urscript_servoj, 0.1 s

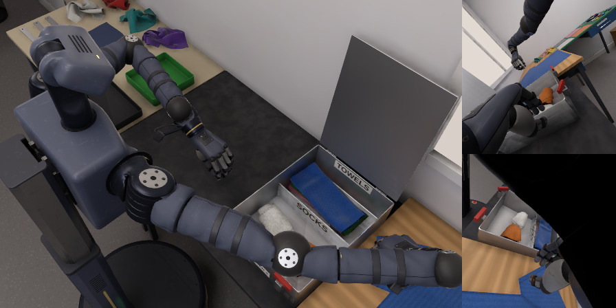R joints 71 68 -35 25 88 -114 -110, 416 -666 1043, 0 0 -100, 33 94 0, 24, tips 15 27 124, 21 67 125, 4 66 125, -13 67 122, -27 69 109. L joints 75 20 -95 121 53 -32 24, 319 -156 1003, 0 -37 -93, -2 93 -37, 11, tips 15 -34 124, 21 -60 126, 4 -60 125, -12 -61 122, -28 -63 110. Torso joints 737. Base. Camera -146 -738 2062, 41 45 -79, 73 -68 -1
servoj([1.2337, 1.1808, -0.6137, 0.4336, 1.5388, -1.9860, -1.9200]) # right
rq_move(191) # right
set_thumb([0.015, 0.027, 0.124]) # right
set_index([0.021, 0.067, 0.125]) # right
set_middle([0.004, 0.066, 0.125]) # right
set_ring([-0.013, 0.067, 0.122]) # right
set_little([-0.027, 0.069, 0.109]) # right
servoj([1.3146, 0.3541, -1.6495, 2.1179, 0.9215, -0.5656, 0.4266]) # left
rq_move(225) # left
set_thumb([0.015, -0.034, 0.124]) # left
set_index([0.021, -0.060, 0.126]) # left
set_middle([0.004, -0.060, 0.125]) # left
set_ring([-0.012, -0.061, 0.122]) # left
set_little([-0.028, -0.063, 0.110]) # left
set_torso([0.737])
set_base([0.000, 0.000, 0.0000])

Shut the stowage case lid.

servoj([1.2239, 1.1851, -0.6110, 0.4496, 1.5446, -1.9828, -1.9094]) # right
set_index([0.021, 0.066, 0.125]) # right
set_ring([-0.013, 0.066, 0.122]) # right
servoj([1.2413, 0.2845, -1.6162, 2.1034, 0.8132, -0.6039, 0.4823]) # left
set_middle([0.004, -0.059, 0.125]) # left
